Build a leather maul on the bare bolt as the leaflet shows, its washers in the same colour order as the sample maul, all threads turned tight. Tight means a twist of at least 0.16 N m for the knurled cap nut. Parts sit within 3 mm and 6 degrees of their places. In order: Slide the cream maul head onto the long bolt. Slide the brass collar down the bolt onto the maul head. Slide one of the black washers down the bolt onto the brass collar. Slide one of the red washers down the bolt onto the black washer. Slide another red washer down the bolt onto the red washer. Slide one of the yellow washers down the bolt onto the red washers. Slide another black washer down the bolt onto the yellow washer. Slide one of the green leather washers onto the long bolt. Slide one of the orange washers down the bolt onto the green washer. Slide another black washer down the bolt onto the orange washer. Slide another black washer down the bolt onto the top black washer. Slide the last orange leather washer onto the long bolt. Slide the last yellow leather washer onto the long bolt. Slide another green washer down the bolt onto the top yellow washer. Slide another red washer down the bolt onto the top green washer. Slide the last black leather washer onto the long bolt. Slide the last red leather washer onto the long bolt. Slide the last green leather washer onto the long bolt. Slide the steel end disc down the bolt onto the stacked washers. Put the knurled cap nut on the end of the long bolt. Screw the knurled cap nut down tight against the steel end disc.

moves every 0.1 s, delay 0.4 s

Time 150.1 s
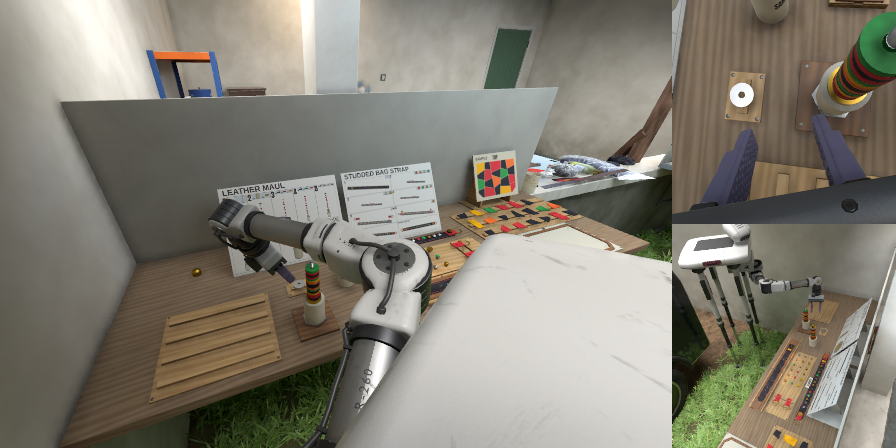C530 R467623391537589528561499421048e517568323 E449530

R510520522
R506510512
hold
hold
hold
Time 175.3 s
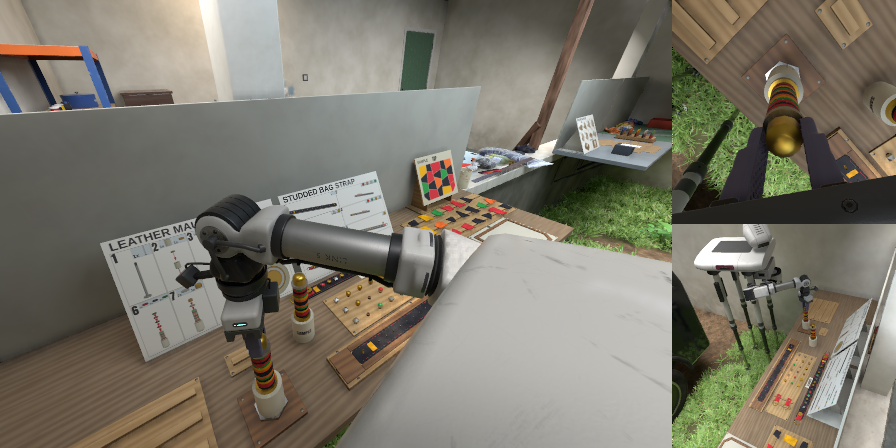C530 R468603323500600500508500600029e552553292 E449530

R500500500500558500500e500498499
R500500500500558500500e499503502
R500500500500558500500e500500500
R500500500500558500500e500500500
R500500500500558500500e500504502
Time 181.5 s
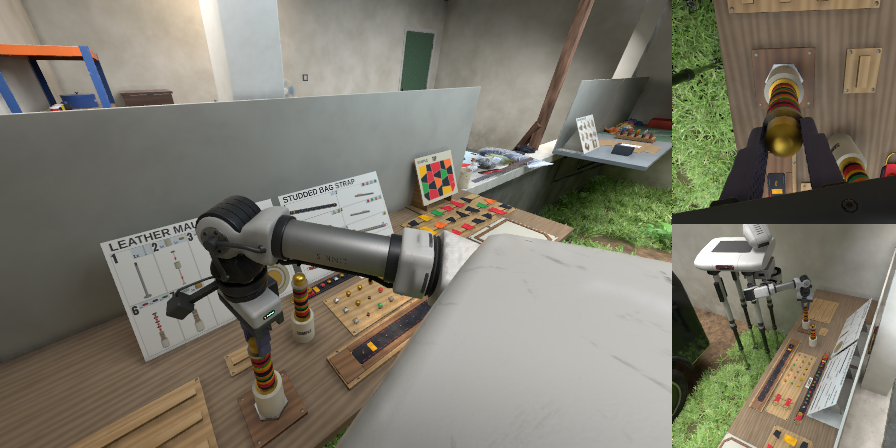C530 R467603323500600500452500588029e552553292 E449530

R500500500500558500500e500498499
R500500500500557500500e500500500
R501500500500557500500e499498499
R500500500500557500500e500499499
R500500500500558500500e499501501
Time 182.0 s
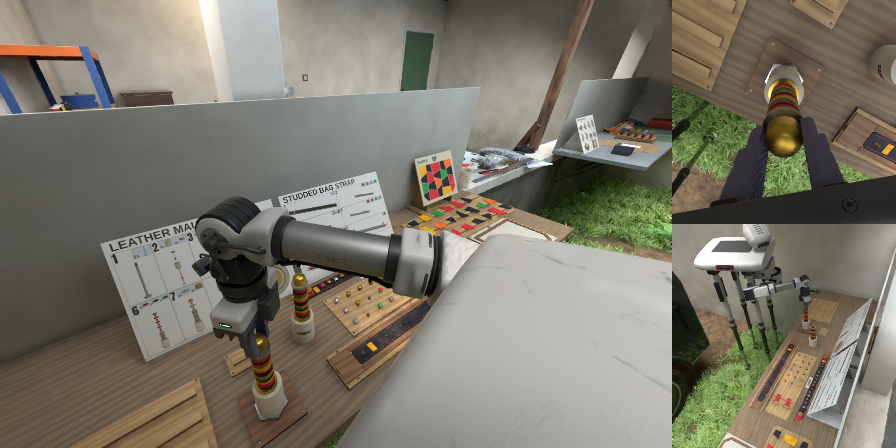C530 R467603323500600500543500591029e552553292 E449530

R500500500500558499500e499502502
R500500500499557500500e500502501
R500500500500557500500e500502501
R501500500500558500500e500498499
R500500500500558500500e500500500
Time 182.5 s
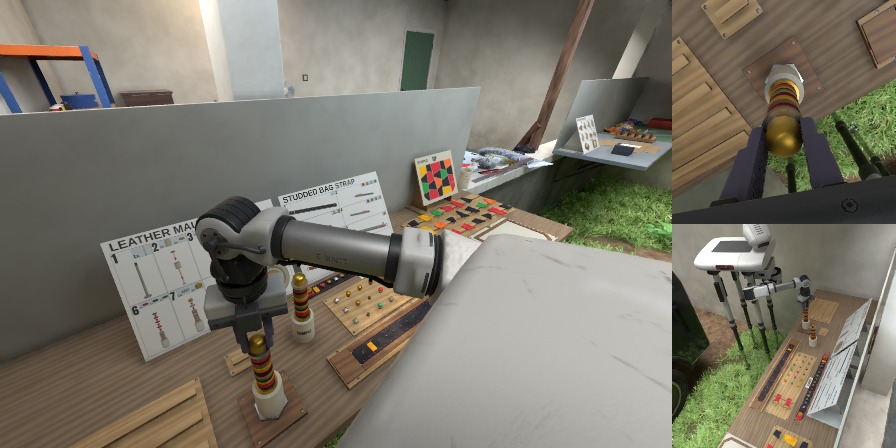C530 R467603323500600500600500508029e552553292 E449530

R500500500499557500500e498494498
R500500500499552499500e499498500
R501500500500545499510e500498499
R501500500500529500509
R500500500500512500500
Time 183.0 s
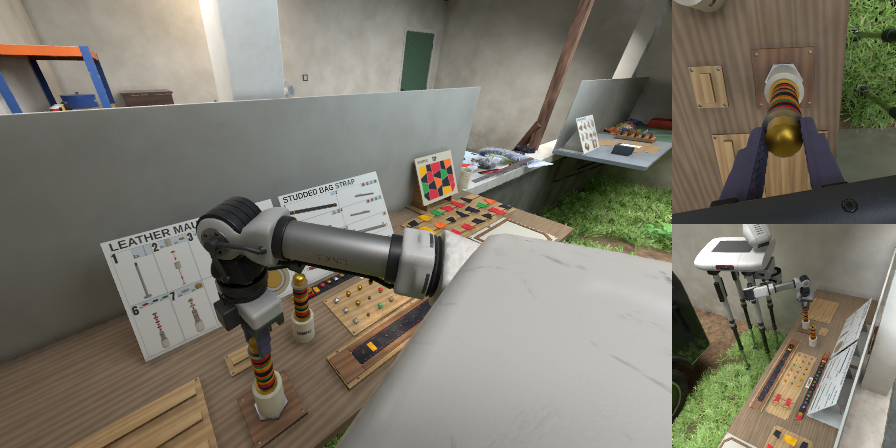C530 R467603323500600500557500418029e552552292 E449530

hold
hold
hold
hold
hold
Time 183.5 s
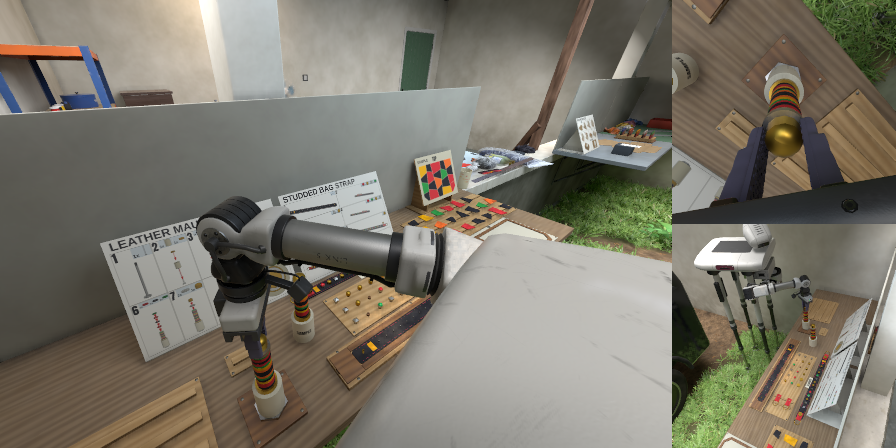C530 R467603323500600500506500400039e552551291 E449530

R500500500500484500500
R500500500500467500500
R500500500500454500500
R500500500500447500500e500528514
R500500500500443500500e499519510
R500501500500443500500e499510505
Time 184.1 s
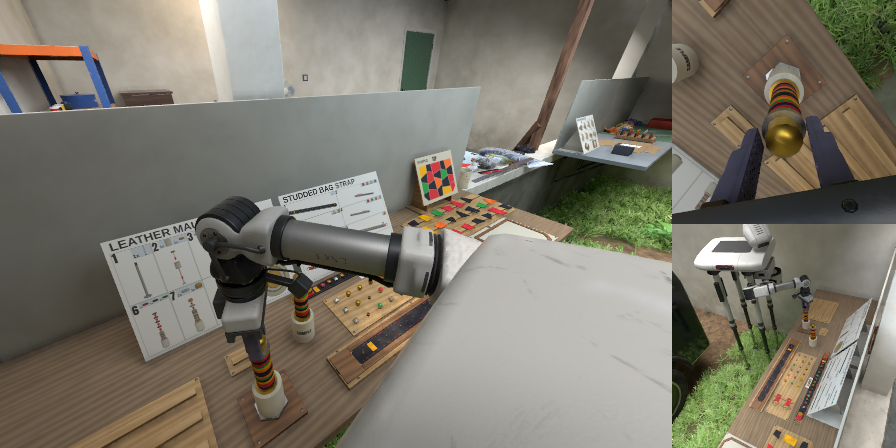C530 R467603323500600500529500404038e552554293 E449530

R500500500500443500500e499502502
R500500500500443500500e499503502
R500500500500443500500e500497499
R500500500500442500500e500499500
R500499500500442500500e501498499
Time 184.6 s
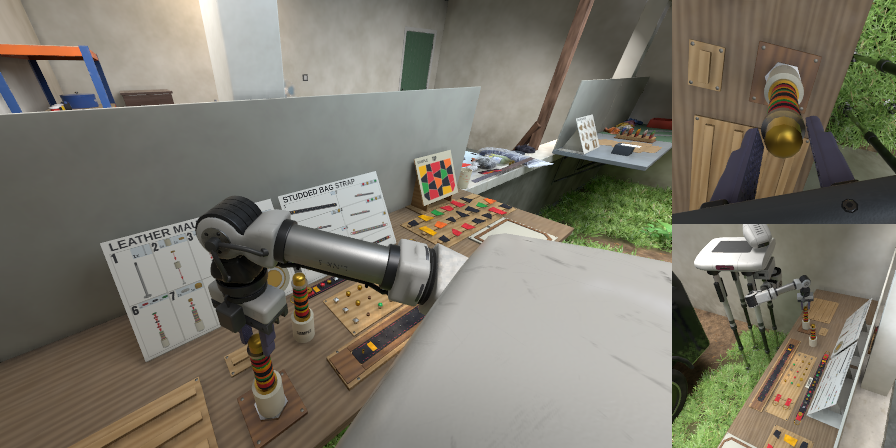C530 R468603323500600500599500483038e552562297 E449530

R500500500500443501500e500497498
R500500500500443501500e501501499
R500500500500443500500e500502501
R500500500500443500500e500504502
R500500500500443500500e501498499
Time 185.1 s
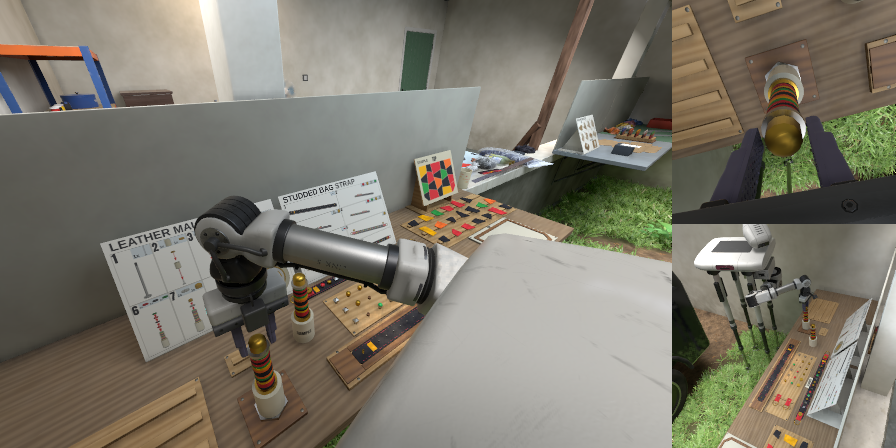C530 R468603323500600500571500570038e552561297 E449530

R500500500500443501500e501499499
R500500500500443500500e501498499
R500500500500443500500e500498499
R500500500500442500500e500500500
R500500500500442501500e501502500
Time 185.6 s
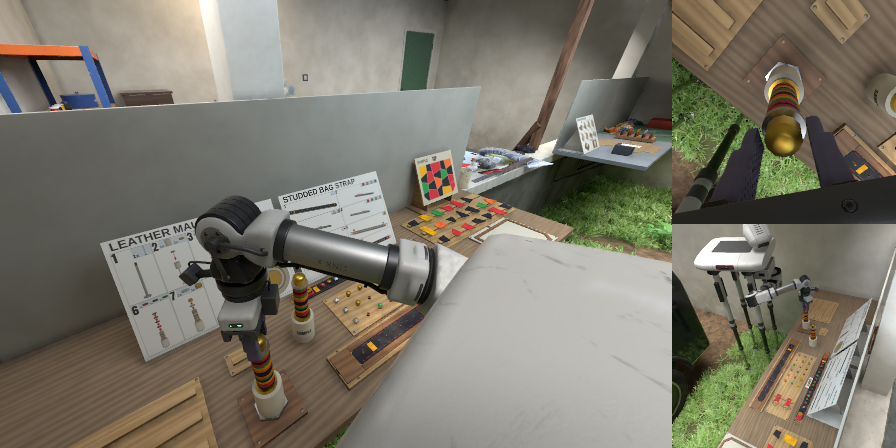C530 R468603323500600500475500597038e552562297 E449530

R500500500500443500500e500504502
R500500500500443500500e501499499
R500500500500444500500e500500500
R500500500500448500500e501496498
R500500500500454500487
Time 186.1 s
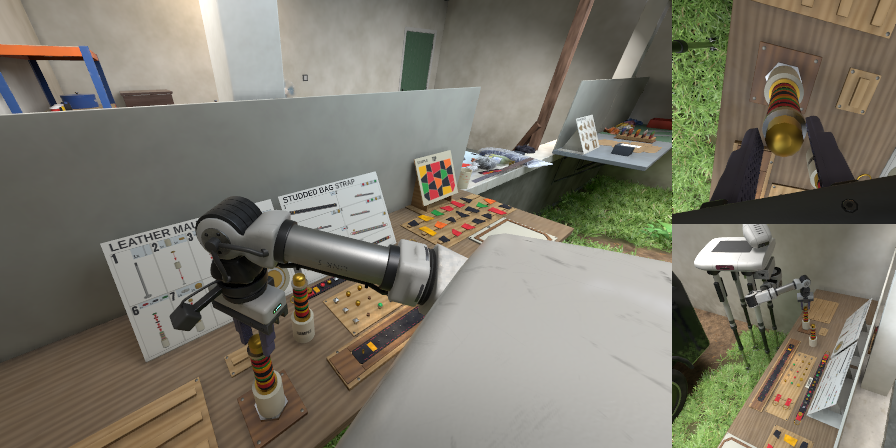C530 R468603323500600500404500527038e552563297 E449530

R500500500500472500500e500504502
hold
R500500500500499500500
hold
hold
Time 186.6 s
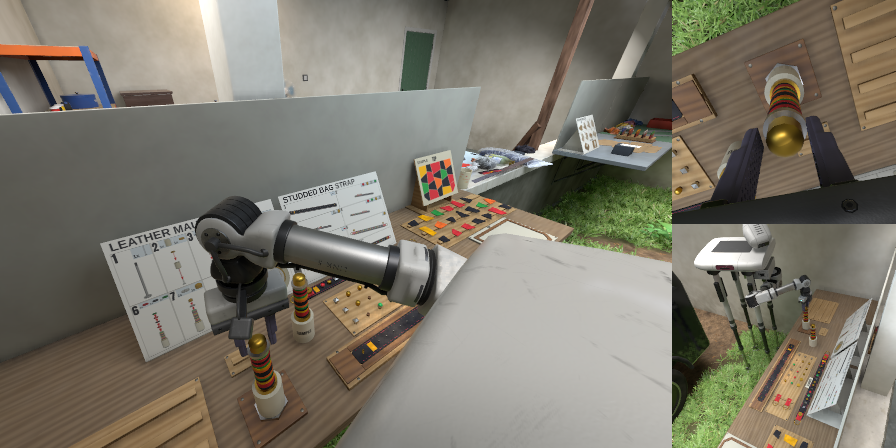C530 R467604323500600500416500445029e552564297 E449530

R500500500500503500495
R500500500500516500500
R500500500500532500500
R500500500500545500500
R501500500500553500500e499473486
R501500500500557500500e500480489
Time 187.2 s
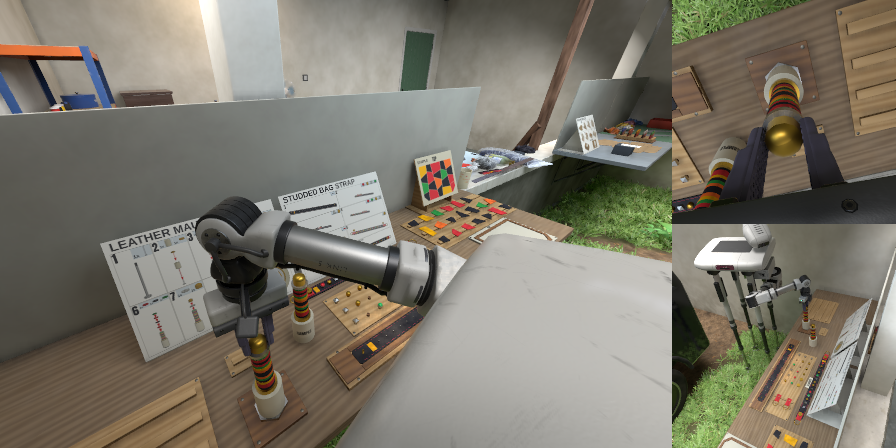C530 R467604323500600500414500449029e552562297 E449530

R500500500500557500500e500493496
R500500500500557500500e499501501
R500500500500557500500e499503502
R500500500500557500500e499499500
R500500500500557500500e500502501
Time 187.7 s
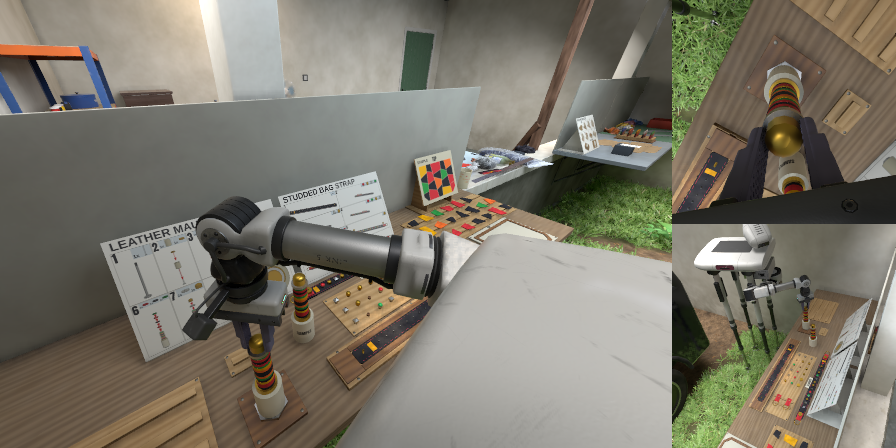C530 R468604323500600500406500535029e552553292 E449530

R500500500500557500500e500499499
R500500500500557500500e499499500
R500500500500557500500e500500500
R501500500500557500500e500498499
R500500500499557500500e500500500
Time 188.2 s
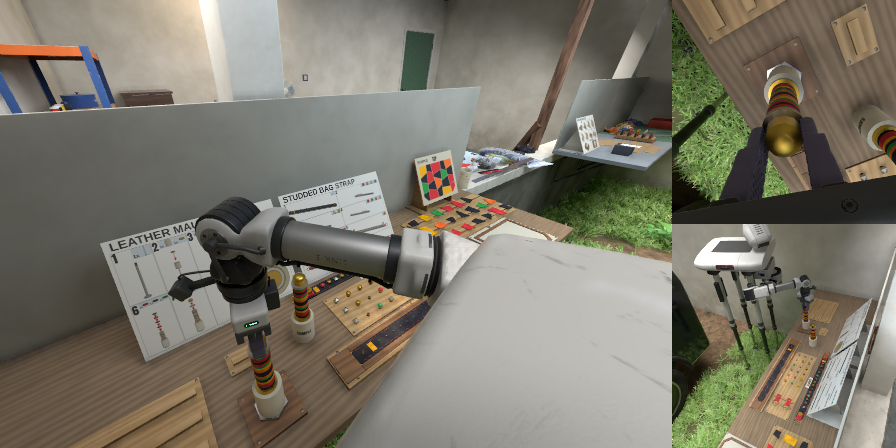C530 R467603323500600500492500600029e552553293 E449530

R500500500500557500500e498498500
R500500500500557499500e500499500
R500500500500558500500e500501501
R500500500500558500500e500498499
R500500500500557500500e500500500
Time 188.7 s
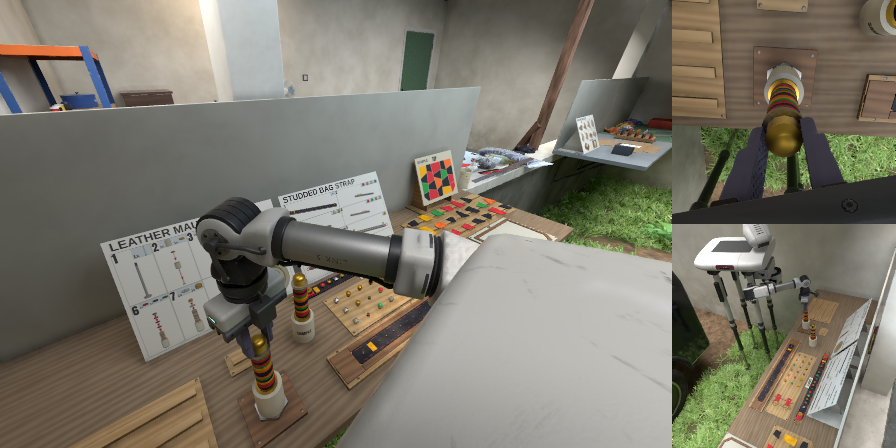C530 R467604323500600500576500565029e552553292 E449530

R500500500500557500500e500499499
R500500500499557500500e500500500
R501500500499557500500e500501500
R501500500500556500500e499498499
R500500500500552499500e500501501
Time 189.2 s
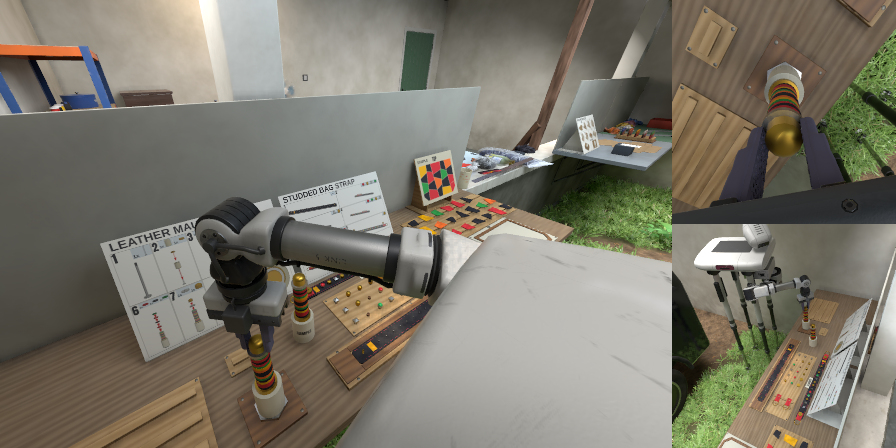C530 R467604323500600500594500467029e552553292 E449530

R500500500500546499510e499500501
R500500500500529500509
R500500500500512500500
hold
hold
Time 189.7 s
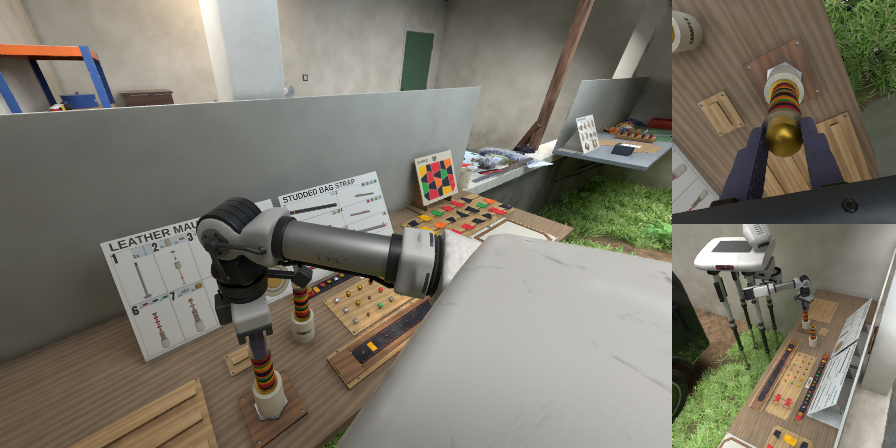C530 R467603323500600500516500401029e552553292 E449530

hold
hold
hold
R500500500500484500500
R500500500500466500500
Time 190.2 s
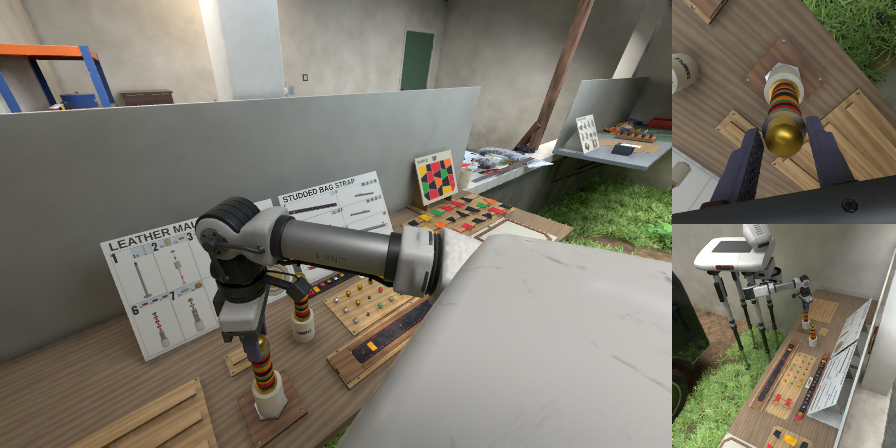C530 R467603323500600500506500400038e552552292 E449530

R500500500500453500500
R500500500500446500500
R500500500500443500500e500518509
R500501500500443500500e499509505
R500500500500443500500e500499500
R500500500500443500500e500499500
